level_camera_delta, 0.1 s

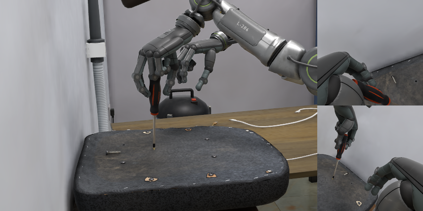R 83 298 1537, -33 87 -37, -78 -47 -42, 44, tips 18 24 148, 28 86 149, 8 86 149, -12 48 79, -26 47 71. L -18 266 1287, -8 100 -2, 93 8 36, 35, tips 17 -29 148, 29 -81 149, 8 -83 149, -12 -49 70, -26 -48 63. Camera 672, -1 23 97, 100 4 0

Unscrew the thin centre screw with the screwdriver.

R500500500500500500501t500500500m500501499r500500499l500500500 L487496502497558500501t501500500i500498500m500502500r500502506l501501505
